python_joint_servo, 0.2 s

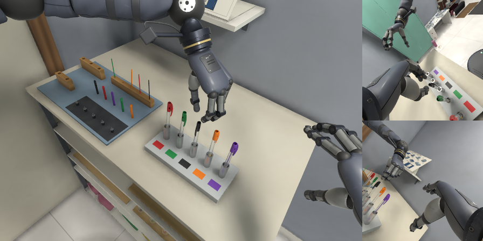R joints 28 78 -49 110 19 15 50, 537 -258 240, 54 49 -68, 50 46 73, 96, tips 15 -12 123, 21 106 124, 4 106 125, -13 107 122, -28 104 102. L joints 80 19 -84 73 111 -67 -57, 546 -20 204, 0 0 -100, 24 97 0, 20, tips 15 -31 123, 24 -65 125, 7 -66 125, -10 -40 66, -21 -39 59. Torso joints 815. Base. Camera 214 -182 553, 58 38 -72, 61 -79 8
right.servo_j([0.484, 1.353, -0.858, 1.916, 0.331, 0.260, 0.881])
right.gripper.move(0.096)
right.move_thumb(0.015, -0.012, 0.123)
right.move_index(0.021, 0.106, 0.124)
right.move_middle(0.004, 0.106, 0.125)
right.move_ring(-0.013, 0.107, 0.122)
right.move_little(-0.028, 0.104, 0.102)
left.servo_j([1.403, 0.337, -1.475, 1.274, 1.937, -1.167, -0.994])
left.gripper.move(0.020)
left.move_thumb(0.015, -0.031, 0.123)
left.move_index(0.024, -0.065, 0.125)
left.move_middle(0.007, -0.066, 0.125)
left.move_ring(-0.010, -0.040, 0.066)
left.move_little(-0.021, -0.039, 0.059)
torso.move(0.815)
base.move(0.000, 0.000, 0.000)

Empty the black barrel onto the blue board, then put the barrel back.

left.gripper.move(0.009)
left.move_thumb(0.015, -0.034, 0.123)
left.move_index(0.023, -0.063, 0.124)
left.move_middle(0.006, -0.063, 0.124)
left.move_ring(-0.010, -0.040, 0.064)
left.move_little(-0.021, -0.039, 0.058)
